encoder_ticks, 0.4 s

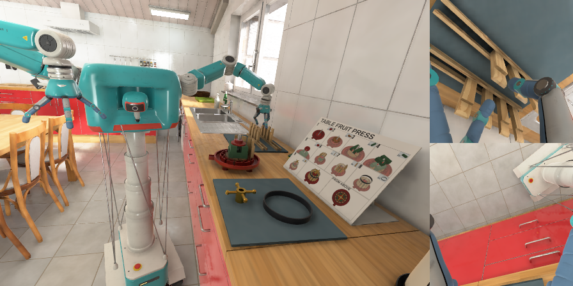R joints 105 74 -88 122 111 -82 -30, 372 -240 246, 1 0 -100, -13 99 0, 126, tips 0 -95 108, 95 0 109, 0 95 109, -93 0 110. L joints 58 125 -95 90 -67 68 -139, 162 732 147, -14 5 -99, -35 -94 0, 28, tips 0 20 123, 96 0 108, 0 -21 123, -96 0 108. Torso joints 533. Base. Camera 1104 -155 416, -81 48 -32, 49 87 8
3240,2886,1048,3436,3308,1119,1701,126,0,-95,108,95,0,109,0,95,109,-93,0,110,2704,3470,973,3068,1282,2820,464,28,0,20,123,96,0,108,0,-21,123,-96,0,108,533,0,0,2048

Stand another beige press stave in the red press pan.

3240,2886,1048,3436,3308,1119,1701,126,0,-95,108,95,0,108,0,95,109,-95,0,108,2692,3454,951,3068,1285,2784,466,28,0,20,123,96,0,109,0,-21,123,-96,0,109,533,0,0,2048
